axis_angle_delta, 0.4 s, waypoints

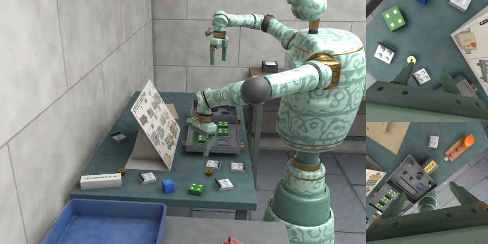R 419 -398 309, 1 0 -100, -50 -87 -1, 110. L 482 224 97, 9 7 -99, 63 -78 0, 66. Base. Camera 434 1593 792, 8 -92 -39, -100 -9 0

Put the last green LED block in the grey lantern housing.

right position: 0.0 0.0 0.0
left position: 0.5 12.1 -2.5; rotation: -0.15 0.13 0.98 26.6
base: 0.0 0.0 0.0
